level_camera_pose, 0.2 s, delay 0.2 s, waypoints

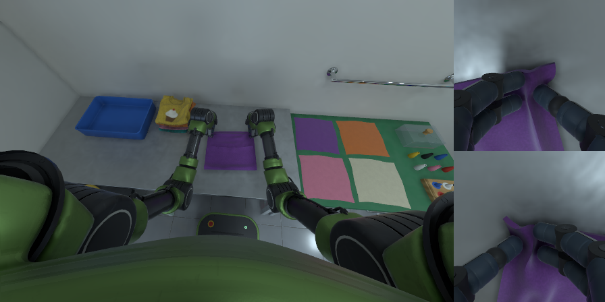R 141 766 526, 0 100 0, 29 1 -96, 11, tips 0 -15 145, 12 12 146, -12 14 146. L -91 765 530, 0 100 1, 36 0 93, 8, tips 0 12 146, 12 -12 147, -12 -13 147. Base. Head 5 62. Camera 784, 0 88 47, 100 0 0
R535691381500600500529501404011t500500500i500500500m500500500 L477691382500600501536500593008t500500500i500500500m500500500 B500500500 E500500

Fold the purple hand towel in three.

R536692381500600500530500405000t500508500i500492501m500493501 L477692382500600501537499593000t500494500i500509500m500508500 E503500
